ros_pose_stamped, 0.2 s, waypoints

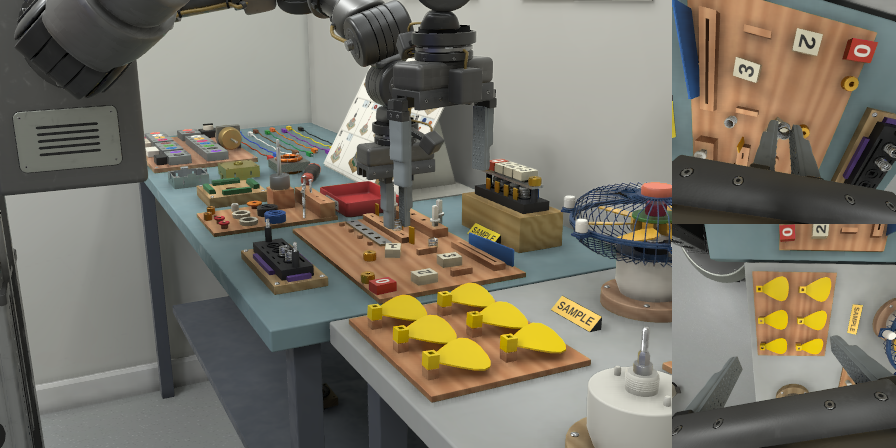R 450 -351 1073, 0 1 -100, 95 31 0, 110. L 509 -54 926, 1 0 -100, -100 -7 -1, 16. Base. Camera 69 -1175 1274, 28 92 -28, 95 -30 -3
right_pose: {position: {x: 0.4501, y: -0.3510, z: 1.0732}, orientation: {x: -0.588, y: -0.809, z: -0.002, w: 0.001}}
right_gripper: {position: 0.1100}
left_pose: {position: {x: 0.5094, y: -0.0542, z: 0.9258}, orientation: {x: -0.730, y: 0.683, z: -0.001, w: 0.002}}
left_gripper: {position: 0.0157}
base: {forward: 0.0000, left: 0.0000, turn_left: 0.000}

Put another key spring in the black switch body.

right_pose: {position: {x: 0.4499, y: -0.3505, z: 1.0735}, orientation: {x: -0.588, y: -0.809, z: -0.002, w: 0.001}}
left_pose: {position: {x: 0.4511, y: -0.0354, z: 0.9376}, orientation: {x: -0.730, y: 0.683, z: 0.005, w: 0.001}}
left_gripper: {position: 0.0000}
